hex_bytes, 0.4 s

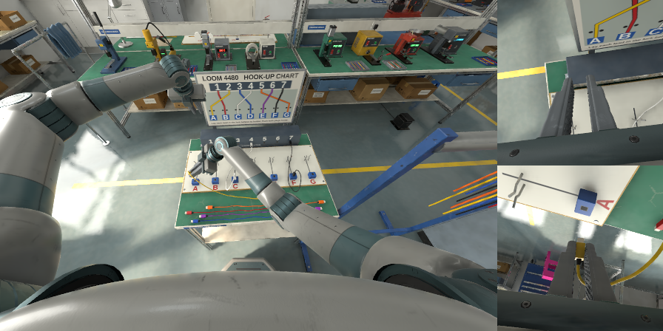R -269 673 431, -70 71 -5, 16 8 -98, 13. L -235 478 650, -3 88 47, 100 0 7, 19. Base. Head 0 54. Camera 1594, 0 82 58, 100 0 0

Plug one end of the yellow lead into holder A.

89E7E288E80F7F88D1FFF800800800800800800DA4800800800800800
